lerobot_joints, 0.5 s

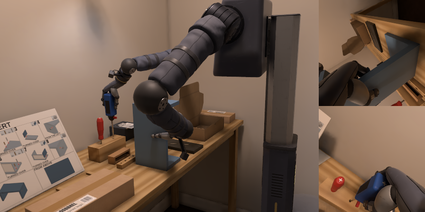R joints 67 12 -83 71 33 -70 74, 654 -11 233, 1 2 -100, 99 -11 1, 36, tips 15 21 124, 23 71 125, 6 71 125, -10 41 58, -21 40 53. L joints 35 51 -108 114 -72 -44 27, 370 89 150, 96 -10 -26, 14 98 15, 10, tips 16 -33 124, 23 -58 125, 4 -56 125, -13 -54 122, -27 -55 110. Torso joints 847. Base. Camera -181 1201 569, 42 -88 -23, -91 -42 -4
{"right_j1.pos": 67.3, "right_j2.pos": 11.8, "right_j3.pos": -83.3, "right_j4.pos": 71.5, "right_j5.pos": 32.5, "right_j6.pos": -70.3, "right_j7.pos": 74.4, "right_grip.pos": 37, "right_thumb_x.pos": 15.1, "right_thumb_y.pos": 20.6, "right_thumb_z.pos": 124.2, "right_index_x.pos": 22.7, "right_index_y.pos": 71.2, "right_index_z.pos": 125.2, "right_middle_x.pos": 5.8, "right_middle_y.pos": 71.1, "right_middle_z.pos": 124.9, "right_ring_x.pos": -9.6, "right_ring_y.pos": 40.8, "right_ring_z.pos": 58.2, "right_little_x.pos": -21.3, "right_little_y.pos": 40.1, "right_little_z.pos": 53.0, "left_j1.pos": 34.8, "left_j2.pos": 50.6, "left_j3.pos": -108.1, "left_j4.pos": 114.5, "left_j5.pos": -72.5, "left_j6.pos": -43.5, "left_j7.pos": 27.3, "left_grip.pos": 10, "left_thumb_x.pos": 16.4, "left_thumb_y.pos": -32.8, "left_thumb_z.pos": 123.6, "left_index_x.pos": 23.3, "left_index_y.pos": -58.5, "left_index_z.pos": 124.8, "left_middle_x.pos": 4.4, "left_middle_y.pos": -56.3, "left_middle_z.pos": 125.2, "left_ring_x.pos": -12.7, "left_ring_y.pos": -53.8, "left_ring_z.pos": 121.6, "left_little_x.pos": -27.3, "left_little_y.pos": -55.0, "left_little_z.pos": 109.6, "t1.pos": 847.0, "forward.pos": 0.0, "left.pos": 0.0, "turn_left.pos": 0.0}

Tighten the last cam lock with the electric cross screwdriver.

{"right_j1.pos": 75.3, "right_j2.pos": 21.4, "right_j3.pos": -79.7, "right_j4.pos": 94.7, "right_j5.pos": 43.9, "right_j6.pos": -76.1, "right_j7.pos": 64.2, "right_grip.pos": 22, "right_thumb_x.pos": 19.2, "right_thumb_y.pos": 61.1, "right_thumb_z.pos": 108.5, "right_index_x.pos": 20.8, "right_index_y.pos": 49.1, "right_index_z.pos": 118.2, "right_middle_x.pos": 5.3, "right_middle_y.pos": 50.5, "right_middle_z.pos": 116.8, "right_ring_x.pos": -10.6, "right_ring_y.pos": 42.0, "right_ring_z.pos": 55.8, "right_little_x.pos": -21.3, "right_little_y.pos": 41.1, "right_little_z.pos": 51.4, "left_j1.pos": 34.6, "left_j2.pos": 50.5, "left_j3.pos": -108.1, "left_j4.pos": 114.2, "left_j5.pos": -72.8, "left_j6.pos": -43.6, "left_j7.pos": 27.6, "left_grip.pos": 0, "left_thumb_x.pos": 20.3, "left_thumb_y.pos": -70.3, "left_thumb_z.pos": 103.9, "left_index_x.pos": 20.0, "left_index_y.pos": -39.0, "left_index_z.pos": 116.0, "left_middle_x.pos": 4.9, "left_middle_y.pos": -44.6, "left_middle_z.pos": 119.4, "left_ring_x.pos": -11.8, "left_ring_y.pos": -47.3, "left_ring_z.pos": 118.9, "left_little_x.pos": -27.2, "left_little_y.pos": -54.7, "left_little_z.pos": 109.6, "t1.pos": 848.2, "forward.pos": 0.0, "left.pos": 0.0, "turn_left.pos": 0.0}
